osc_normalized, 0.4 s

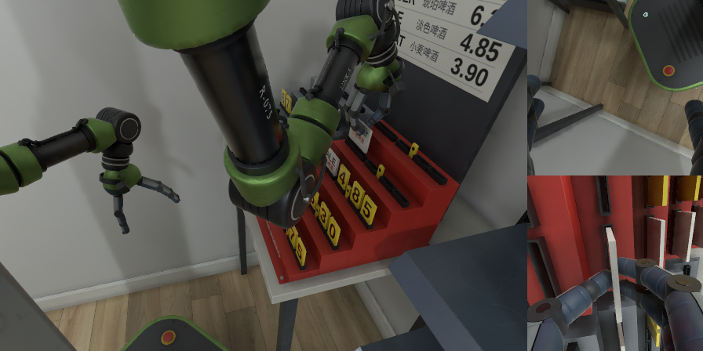R 549 -243 215, -8 7 -99, -75 66 10, 0, tips 0 -9 145, 12 8 146, -12 7 147. L 241 164 -28, 14 -44 -89, -83 43 -35, 126, tips 0 75 145, 12 -74 147, -12 -74 147. Base. Camera -70 -391 549, 65 43 -62, 55 -83 1

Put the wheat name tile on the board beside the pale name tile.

[-0.001, 0.003, -0.058, 0.009, -0.023, 0.016, 1.00, 0.000, 0.000, 0.000, 0.000, 0.000, 0.000, 0.000, 0.000, 0.000, 0.000, 0.000, 0.000, 0.000, 0.000, 0.000, -1.00, 0.000, 0.000, 0.000, 0.000, 0.000, 0.000, 0.000, 0.000, 0.000, 0.000, 0.000, 0.000]
